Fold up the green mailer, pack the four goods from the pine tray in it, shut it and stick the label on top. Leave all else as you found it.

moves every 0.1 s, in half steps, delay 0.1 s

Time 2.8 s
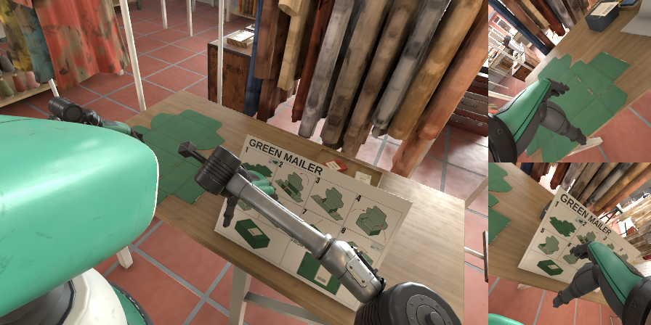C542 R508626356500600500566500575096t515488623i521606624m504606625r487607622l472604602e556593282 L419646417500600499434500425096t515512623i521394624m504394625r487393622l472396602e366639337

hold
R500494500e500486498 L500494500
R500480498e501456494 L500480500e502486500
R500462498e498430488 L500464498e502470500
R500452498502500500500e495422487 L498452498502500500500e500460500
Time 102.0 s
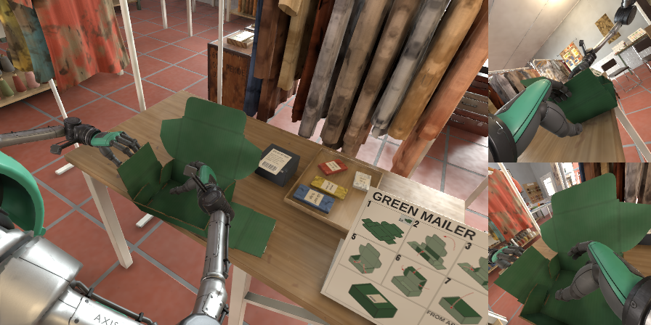C542 R466646397425552540541489591080t515499625i524595625m507594626r490540566l479539560e487606274 L420656419569566472436575519063t515492625i521414625m504414626r488413622l474418611e317619383

R511510502526508527500
R511510502526510527500
R510510500524510526500
R506506499515506515500
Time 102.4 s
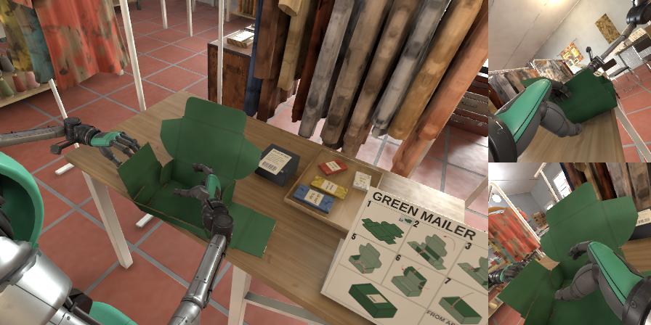C542 R469647398420527553550482585080t515499625i524595625m507594626r490540566l479539560e471621274 L420656419569566472436575519063t515492625i521414625m504414626r488413622l474418611e317619383

hold
R498500500500500502500
hold
R504500499500498500500t500497500i500502501m500503500
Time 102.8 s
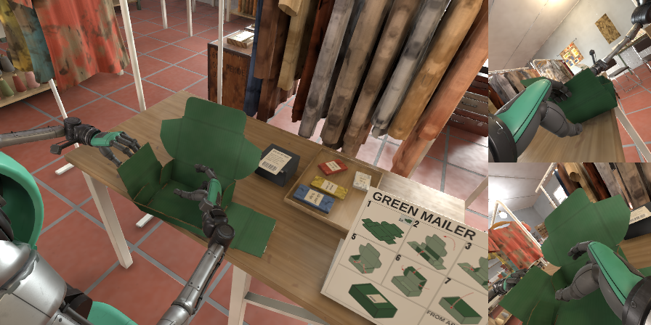C542 R470648397420517557554480582080t515499625i524595625m507594626r490540566l479539560e466624275 L420656419569566472436575519063t515492625i521414625m504414626r488413622l474418611e317619383

R531498492500492500500
R560498484498488500500i500502500e539480519
R573498479498486500500e544476524
R575500476498486500500e539478533 Le497496507
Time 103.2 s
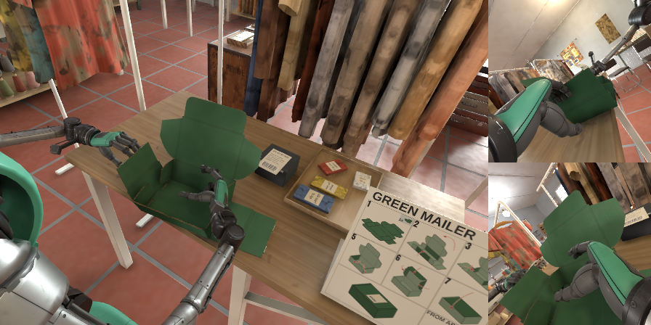C542 R476648396417517553550480585085t515496625i524597626m507597626r490540566l479539560e470622278 L420656419569566472436575519063t515492625i521414625m504414626r488413622l474418611e317619383

R573500479500486500500e535478540
R567498480500486500500
R540498488
R513500495
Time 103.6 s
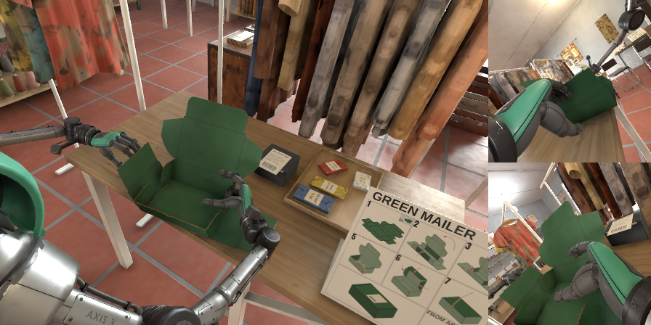C542 R492648391412517544540481589086t515496625i524597625m507597626r490540566l479539560e478618286 L420656419569566472436575519063t515492625i521414625m504414626r488413622l474418611e317619384

hold
hold
hold
hold
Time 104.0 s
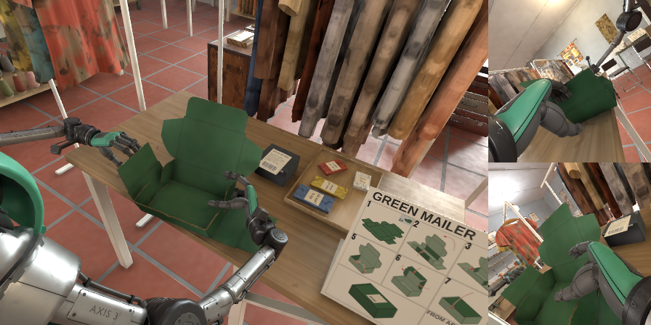C542 R493648390411517543539481590086t515496625i524597625m507597626r490540566l479539560e479617287 L420656419569566472436575519063t515492625i521414625m504414626r488413622l474418611e317619384

hold
R498498498
hold
hold
hold
